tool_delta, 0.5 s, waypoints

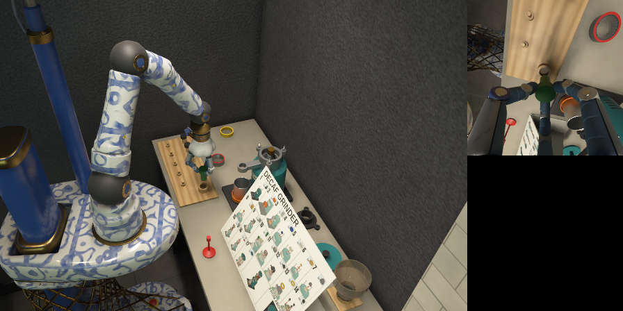R -88 1036 1070, 1 100 0, 99 -1 14, 27, tips 0 -21 145, 19 11 146, -18 10 146. Base. Camera 1957, 1 67 74, 100 -2 0

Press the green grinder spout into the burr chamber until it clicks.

R474562378500500498485t500529483i464479472m536479472 B500500500
